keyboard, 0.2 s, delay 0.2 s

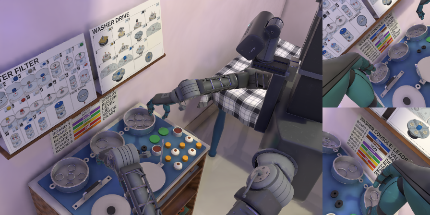R 60 1169 1195, -12 99 4, -94 -13 31, 45, tips 15 17 124, 21 76 126, 4 77 125, -12 77 122. L -96 1047 777, 0 100 -1, 54 -1 -84, 96, tips 15 12 123, 21 -106 124, 4 -106 125, -13 -107 122. Base. Camera 1390, 5 68 73, 100 -7 0

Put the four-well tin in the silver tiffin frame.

R> a7 f36 w25 e2 j2 x16 thumb 0 -1 0 index 0 -3 0 middle 0 -5 0 ring 0 -4 0 L> a12 f22 w12 e8
